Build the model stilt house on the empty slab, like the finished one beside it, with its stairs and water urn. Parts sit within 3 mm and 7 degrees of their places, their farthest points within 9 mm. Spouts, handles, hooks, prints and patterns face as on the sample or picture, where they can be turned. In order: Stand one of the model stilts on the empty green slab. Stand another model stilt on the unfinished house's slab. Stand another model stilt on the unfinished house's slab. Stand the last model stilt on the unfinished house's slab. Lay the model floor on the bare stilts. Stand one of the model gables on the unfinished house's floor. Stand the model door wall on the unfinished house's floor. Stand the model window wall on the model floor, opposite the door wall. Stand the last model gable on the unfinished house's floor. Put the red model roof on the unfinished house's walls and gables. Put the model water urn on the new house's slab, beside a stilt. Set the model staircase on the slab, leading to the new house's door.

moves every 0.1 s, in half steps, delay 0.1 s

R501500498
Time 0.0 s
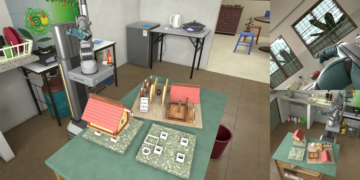C532 R422561489555492417419471449080t513490603i518589604m503590605e391566614

R501496498
R501486498e500484500
R501470498e500468500
R501452498e500454500
R501438498e501450502
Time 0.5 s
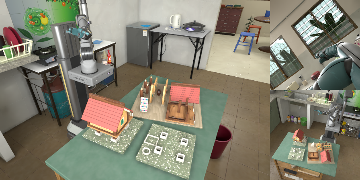C532 R422559489555492417419471449080t513490603i518589604m503590605e391564614

R501438498e501448502
R502442499e501448502
R502446499e501446502
R501446498e500446500
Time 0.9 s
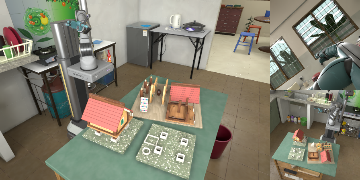C532 R422549489555492417419471449080t513490603i518589604m503590605e391555614

R501446498e500446500
R501448498e500446500
R501448498e500446500
R501448498e500446500
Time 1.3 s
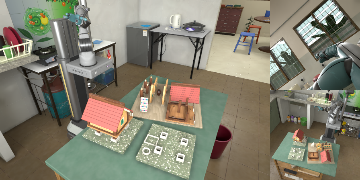C532 R422540489555492417419471449080t513490603i518589604m503590605e391546614

R501452498e498446499
R501464498e498452499
Re498468499
hold
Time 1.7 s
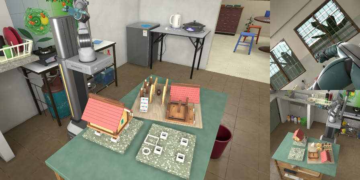C532 R422532489555492417419471449080t513490603i518589604m503590605e391538614

hold
hold
hold
Re484500496
Re472500490
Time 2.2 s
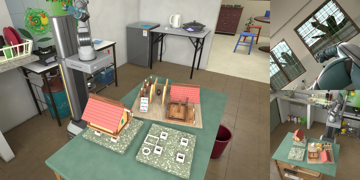C532 R422531489555492417419471449080t513490603i518589604m503590605e391536613

Re460502485
hold
hold
hold
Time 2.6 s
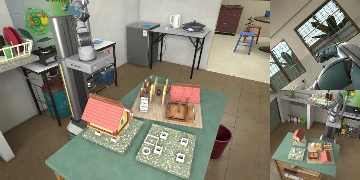C532 R422531489556492417419471449080t513490603i518589604m503590605e386536612

hold
hold
B502497500
B507491500
B513483499
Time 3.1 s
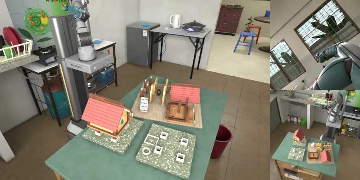C532 R422531489555492417419471449080t513490603i518589604m503590605e386536611

B518475499
B523469499
B528463499
B532457498
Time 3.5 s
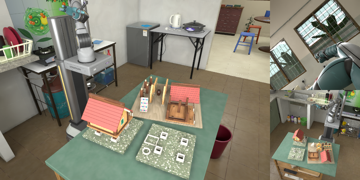C532 R423531477555492417419471449080t513490603i518589604m503590605e387536599

B535452498
B538448498
B540445498
B542443498
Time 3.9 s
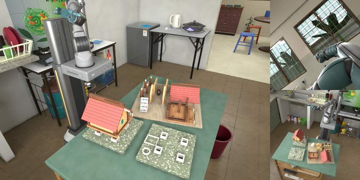C532 R425531453555492417419471449080t513490603i518589604m503590605e389536575

B543442498
B543441498
B543442498
R499500498 B541444498
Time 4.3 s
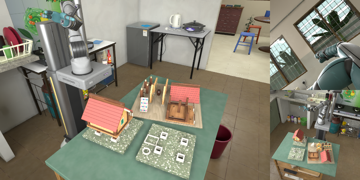C532 R427531423554492416419471450080t513490603i518589604m503590605e392536545

B539447498
B536451499
B533455499
B529460499
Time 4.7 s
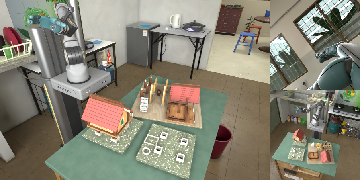C532 R429531395554492416418471450080t513490603i518589604m503590605e394536518

B525466498
B520473499
B515480499
B510488500
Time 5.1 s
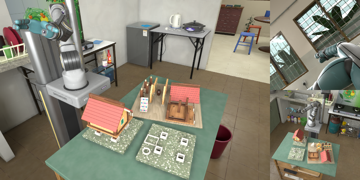C532 R430531376554492416418471450080t513490603i518589604m503590605e396536500

B504495500
hold
hold
hold
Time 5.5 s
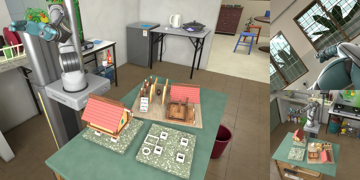C532 R430531372554492416418471451080t513490603i518589604m503590605e396536496

hold
hold
R510504497
R530514495501498502500
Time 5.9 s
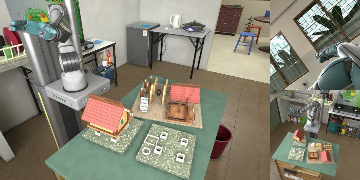C532 R430531373554492416418471451080t513490603i518589604m503590605e396536496

R561530495499496504500
R596552497498494507500
R628574505499490509500
R655598519499486509500
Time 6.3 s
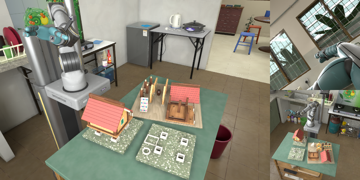C532 R441537372556493417420469449080t513490603i518589604m503590605e398534492

R671618542498482507500e564474412
R683636571500476506500e576482404
R691650609506472504500e586492401
R701660656520468504500
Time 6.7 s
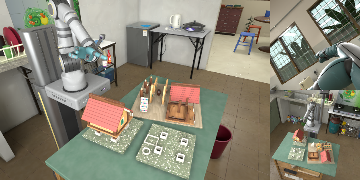C532 R465553378563494422426465443080t513490603i518589604m503590605e407530478

R703670714540466508500
R684674766561464518500e603522442
R640672804572466534500e602528465
R581660816574466548500e596532484
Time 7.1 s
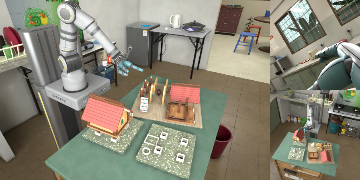C532 R502585416577514438441478422080t513490603i518589604m503590605e424531463

R523638806566468556500e587534502
R478612776557468559500e571532511
R452584728547472556500e555528516
R446556671536478545500e540520514
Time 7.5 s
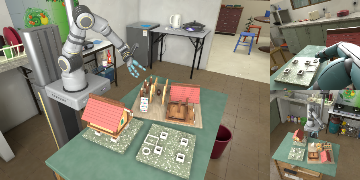C532 R507609466575556464460494408080t513490603i518589604m503590605e439537462

R459532608522484531500
R477514554512490517500
hold
hold
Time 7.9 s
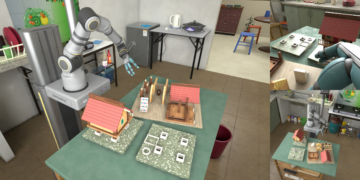C532 R500615485566572478469499405080t513490603i518589604m503590605e445540464

R499500498
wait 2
R501512497t500505501i500495501m500494500
R501528496t500511501i500489501m500489500
R501550496t500511501i500488501m500488500
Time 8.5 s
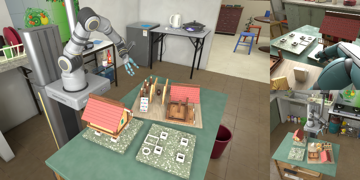C532 R500615486566572479470500405080t513490603i518589604m503590605e445540464

R499566496t500512500i500488500m500488500
R499570496t500511500i500489500m500488500
R499564498t500503500i500499500m500499500
R499550498t500514499i500492499m500495499
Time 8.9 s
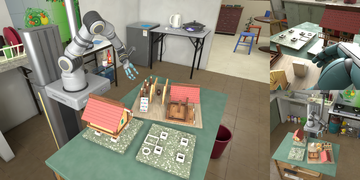C532 R500625485566572479469500405055t513505605i518572606m503573605e451544465

R499536498502502499500t500504500i500497500m500496500
Rt500509500i500494500m500495500
R499508498t500498500i500501500m500499500
R499502498i500501500m500499500
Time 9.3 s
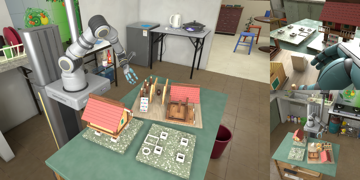C532 R500633485566572478469500405042t513513604i518567605m504568605e456548466

Ri500501500
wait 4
R501498496
hold
hold
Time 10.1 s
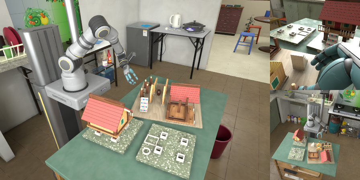C532 R500633485566572479469500405044t513511604i518568605m504567605e456549466

hold
R507518496t500503500i500497500m500497500
R517538494500498500500t500505500i500495500m500495500
R529560493t500505500i500495500e540546502
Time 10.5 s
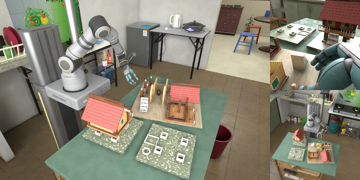C532 R500634485566572479469500405041t513512604i518566605m504566605e456549466

R535570491501498502500t500505500i500495500m500495500e545554502
R534568489t500504500i500496500m500496500e540554502
R532558488t500499500i500499500m500500501
R524542490t500507499i500495499m500498500
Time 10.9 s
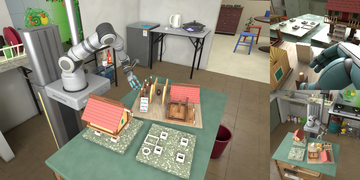C532 R506645484565573479469500405030t513517604i518561605m504560605e463557466

R518528492t500501500i500499500m500499500
R511516494t500505499i500496499m500497499
Rt501510498i500493499m500495499
Rt500499500i500501500m499500500
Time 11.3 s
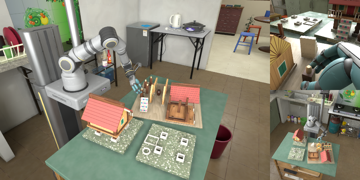C532 R509650483565573479470500405025t513521604i518557605m504559605e466562467

Rt500497501m500501501
hold
Rm500501500
Rt501511500i500493500m500491500
Rt501512500i500493501
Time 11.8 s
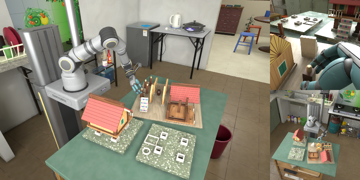C532 R509650483565573479470500405026t513520604i518559605m503559606e466562467

Ri500493501m500491500
Rt500508500i500493500m500494499
Rt500512498i500492499m500491497
Rt500518495i500490498
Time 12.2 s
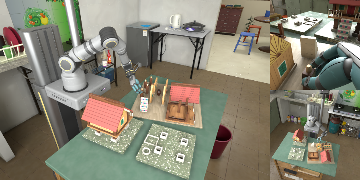C532 R509650482565573479470500405013t514526606i518553607m503552607e466562467

Rt500520494
Rt499519494m501492497
Rt499519494
hold
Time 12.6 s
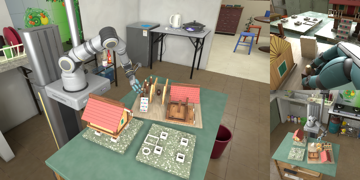C532 R509650483565573479470500405012t513527606i518552607m503552607e466562467

hold
R501484496
R503464489
R509442468
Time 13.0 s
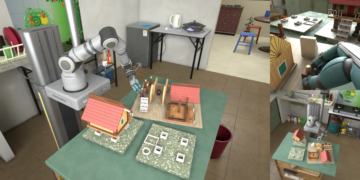C532 R509650483565573479470500405012t513527606i519552607m503552607e466561467

R515430443
R523420415
R528416397500502500500
R530418385498504501500
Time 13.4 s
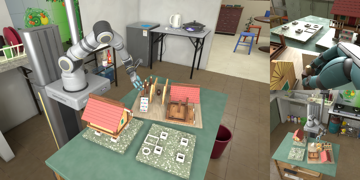C532 R511639475565573479470500405012t513527606i519552607m503552607e459553461

R531424381498506501500
R534434376
R534442371499506498500e445472465
R536456364
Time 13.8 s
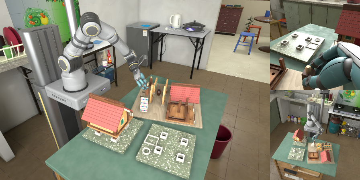C532 R517627456564573478467500405012t513527606i519552607m503552607e447543455

R537472362500506500500
R537490360500506500500
R537510362500506500500
R536530362499506498500
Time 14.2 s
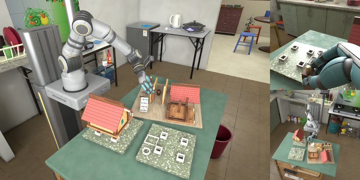C532 R522621436564573476465500406012t513527606i519552607m503552607e442542449

R535548367
R534562376500504500500
R531572387500504500500
R526572405
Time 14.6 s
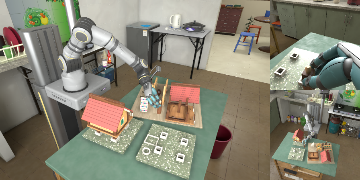C532 R528626414563573474462500408012t513527606i519552607m503552607e445548440

R520566424
R513554450
R507540470
R504524486
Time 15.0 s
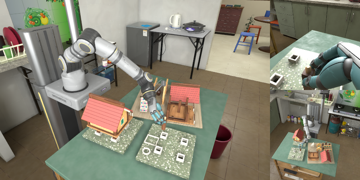C532 R533638397563573473460500408012t513527606i519552607m503552607e450558434

hold
R499504498
hold
hold
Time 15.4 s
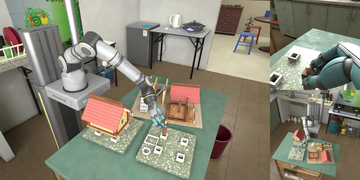C532 R533642395563573473461500408012t513527606i519552607m503552607e451560433

hold
R499502496501498497500
R498504492503496495500
R498506492503496495500
R498508494
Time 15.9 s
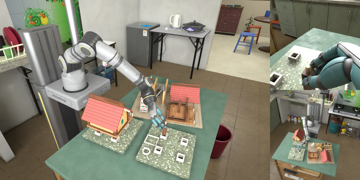C532 R533642395564572474462501408012t513527606i519552607m503552607e451560433

R499512498
R499514498
R500514500
R500516500e501512491
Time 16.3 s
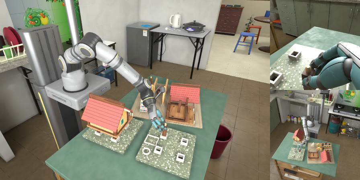C532 R533644394565572475462502407012t513527606i519552607m503552607e451561432

R500518500
R499520498
R499522498
R499522498
